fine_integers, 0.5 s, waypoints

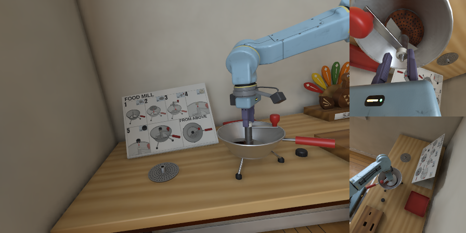R 443 325 150, 1 0 -100, -71 70 0, 36. Camera -30 531 338, 96 3 -26, -2 -99 -17
44328,32485,14979,-12030,28917,14,3571

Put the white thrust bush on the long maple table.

44318,32479,14980,-12038,28909,8,1371
